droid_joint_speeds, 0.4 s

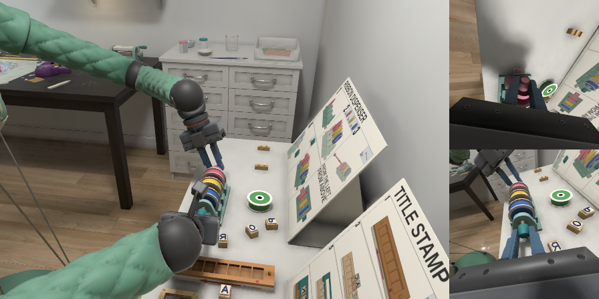R joints 23 71 -42 114 -60 36 -65, 661 -317 50, 31 82 -47, 94 -35 0, 21. L joints 59 22 -73 107 -130 79 -36, 730 -126 56, 31 -32 -90, 86 -32 41, 21. Torso joints 667. Base. Camera 588 -900 549, 18 85 -49, 98 -20 1

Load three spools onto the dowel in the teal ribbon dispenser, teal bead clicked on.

[0.03, -0.03, -0.02, 0.00, -0.05, 0.00, 0.05, 0.91, 0.00, -0.01, 0.00, 0.00, -0.01, 0.00, 0.01, 0.92, 0.000, 0.000, 0.000, 0.002]
